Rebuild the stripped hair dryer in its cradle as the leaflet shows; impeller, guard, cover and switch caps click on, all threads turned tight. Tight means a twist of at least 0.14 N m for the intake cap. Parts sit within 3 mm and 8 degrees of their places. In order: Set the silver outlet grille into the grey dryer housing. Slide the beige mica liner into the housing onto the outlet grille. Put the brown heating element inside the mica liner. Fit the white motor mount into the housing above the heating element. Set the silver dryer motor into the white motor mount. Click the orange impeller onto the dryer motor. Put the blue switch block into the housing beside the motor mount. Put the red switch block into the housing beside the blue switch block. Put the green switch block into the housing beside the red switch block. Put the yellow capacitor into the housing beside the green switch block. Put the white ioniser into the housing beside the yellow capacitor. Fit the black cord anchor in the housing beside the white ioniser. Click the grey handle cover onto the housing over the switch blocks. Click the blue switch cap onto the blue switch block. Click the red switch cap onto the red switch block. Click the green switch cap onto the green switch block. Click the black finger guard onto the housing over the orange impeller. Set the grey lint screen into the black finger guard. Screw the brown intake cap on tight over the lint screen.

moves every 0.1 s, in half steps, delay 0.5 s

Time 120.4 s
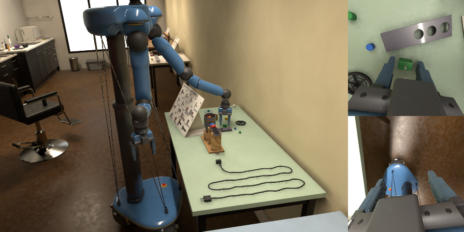C524 R454678533500600500412500453094e450639610 L583719694496599487404500529048e516622711

L500500500500500500470
hold
L500494500
L500470500
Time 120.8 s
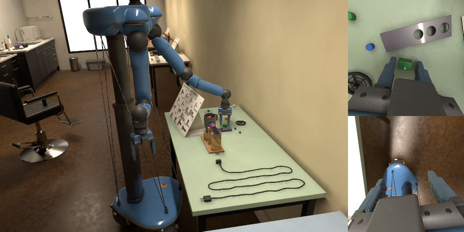C524 R454678533500600500412500453094e450639610 L583718694496599487404500529030e516622711

L498450501
L496462502
hold
hold
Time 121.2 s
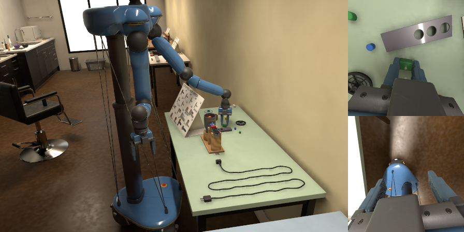C524 R454678533500600500412500453094e450639610 L583718694496599487404500529029e516622711

hold
hold
hold
L508480479500498500500
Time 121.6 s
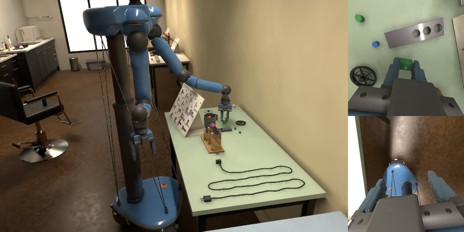C524 R454678533500600500412500453094e450639610 L583711694496599487404500529029e511626711

L514460454500496500500
L515448430500492500500
L506442410500488500500
L495438401500484500500
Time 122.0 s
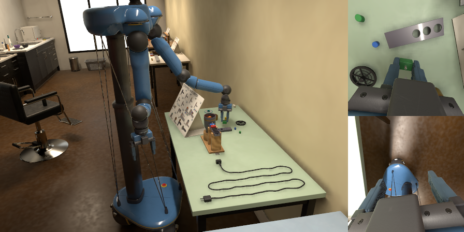C524 R454678533500600500412500453094e450639610 L583711694496599487404500529029e511626711

L483440403498484501500
L470442404498484501500
L462442405498482501500
L456444408498480501500
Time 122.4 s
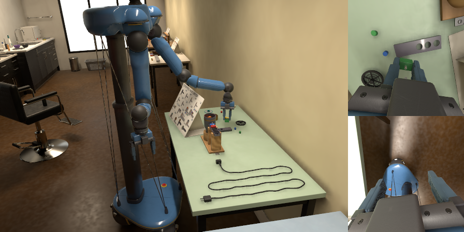C524 R454678533500600500412500453094e450639610 L586700679497599487403500523029e512624706

L452448408501480502500
L446452410501482502500
L442458410498484501500
L436468410498484501500
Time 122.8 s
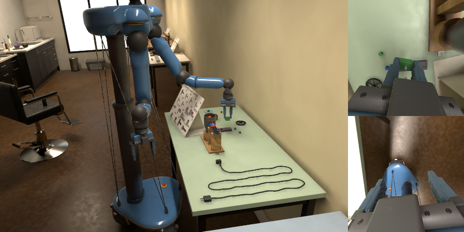C524 R454678533500600500412500453094e450639610 L580687658499599486400501509029e508625698

L433480414500486500500
L439502427500490500500
L450518443498494501500
L471516469498496501500
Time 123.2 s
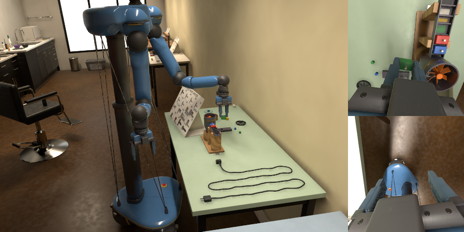C524 R454678533500600500412500453094e450639610 L570677640501599487400500496029e504626692

hold
hold
hold
hold
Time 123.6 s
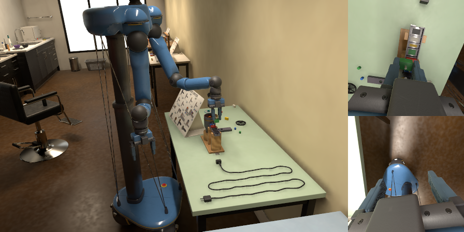C524 R454678533500600500412500453094e450639610 L555676621502599487401500487029e497626684

hold
L499516498
L498530496
L499528498
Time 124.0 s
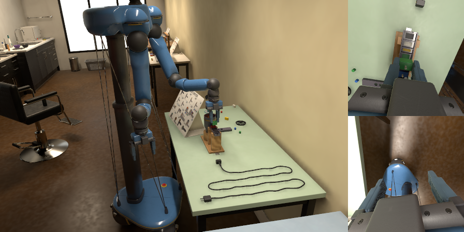C524 R454678533500600500412500453094e450639610 L554677620502599486401500486029e496626684

L500520500
L499516503
L500516500
L500518500
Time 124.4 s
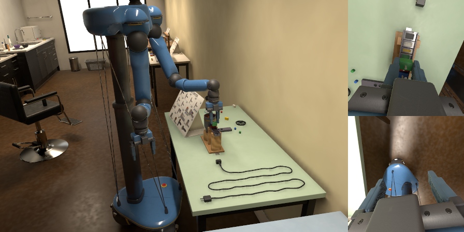C524 R454678533500600500412500453094e450639610 L554680620502599486401500486029e496626684

L500518500
L500512500
hold
hold
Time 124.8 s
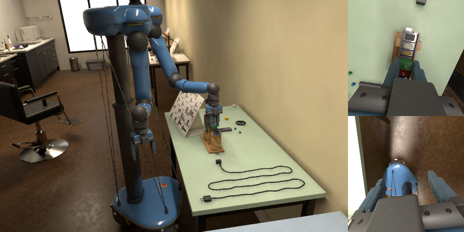C524 R454678533500600500412500453094e450639610 L554684620502599486401500486029e496626684

L500502500500500500510
L500502500500500500509
hold
hold
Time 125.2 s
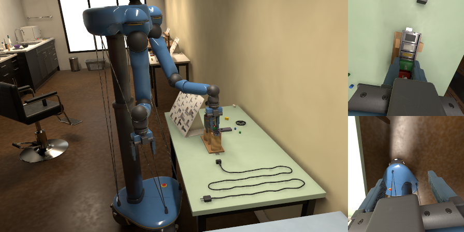C524 R454678533500600500412500453094e450639610 L554687620502599486401500486029e496626684

hold
hold
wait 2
L501472502
L504448505500500500510
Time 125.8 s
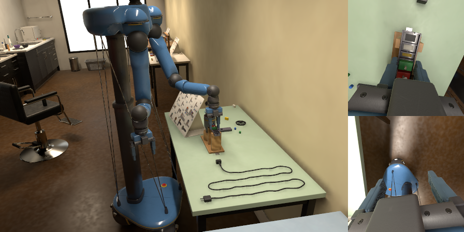C524 R454678533500600500412500453094e450640610 L554687619502599486401500486038e496626684

L526450519503504501500
L552468538504508500500
L573488559504512500500
L581504578505518502500
L580514589507520501500
